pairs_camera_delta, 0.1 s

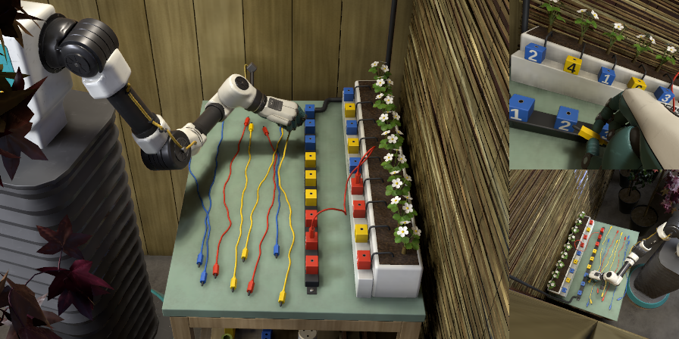R 113 -127 1951, 34 53 77, 92 -3 -39, 1, tips 18 35 106, 18 57 109, 7 45 63, -10 43 55, -22 42 50. Base. Camera 1242, -4 -76 -65

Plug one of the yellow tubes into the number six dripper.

position x=+18 y=+2 z=-26 rotation rx=-13.8 ry=-2.1 rz=-7.7 grip=-1 thumb thumb_x=+2 thumb_y=+13 thumb_z=-6 index index_x=+3 index_y=-13 index_z=-9 middle middle_x=+0 middle_y=+0 middle_z=+0 ring ring_x=+0 ring_y=+0 ring_z=+0 little little_x=+0 little_y=+0 little_z=+0 | base forward=+0 left=+0 turn_left=+0.0
